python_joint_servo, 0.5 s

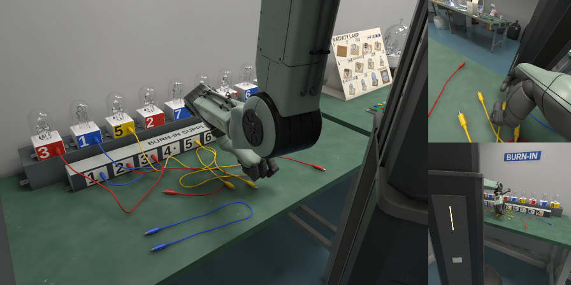R joints 43 -6 86 -31 -109 163, 171 -271 43, -13 -33 -93, -93 36 0, 17, tips 22 31 128, 23 82 131, 8 52 89, -13 48 80. Torso joints 836. Base. Camera 9 427 554, 34 -79 -51, -92 -39 0
arm.servo_j([0.745, -0.097, 1.506, -0.537, -1.908, 2.843])
arm.gripper.move(0.017)
arm.move_thumb(0.022, 0.031, 0.128)
arm.move_index(0.023, 0.082, 0.131)
arm.move_middle(0.008, 0.052, 0.089)
arm.move_ring(-0.013, 0.048, 0.080)
torso.move(0.836)
base.move(0.000, 0.000, 0.000)

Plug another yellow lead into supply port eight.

arm.servo_j([0.837, -0.022, 1.381, -0.533, -1.863, 2.865])
arm.gripper.move(0.015)
arm.move_thumb(0.022, 0.033, 0.127)
arm.move_index(0.023, 0.080, 0.130)
arm.move_ring(-0.013, 0.048, 0.079)
